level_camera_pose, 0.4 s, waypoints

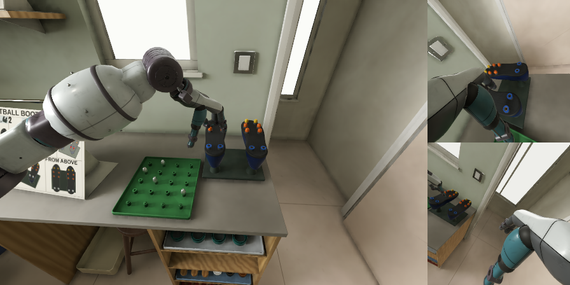R 449 45 202, 0 100 0, 5 0 100, 119, tips 21 -14 152, 30 130 154, 6 130 155. L -17 313 473, 0 100 0, -79 0 -62, 84, tips 22 14 152, 22 -128 153, 9 -54 93. Base. Head 3 36. Camera 514, 0 59 81, 100 0 0
R612511300500600500505500600119t500500500i500500500m500500500 L496578368500600500421500438084t500500500i500500500m500500500 B500500500 E500500

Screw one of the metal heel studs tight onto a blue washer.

L487574359500600500422500438063t500485502i500516501 B500501499 E501500
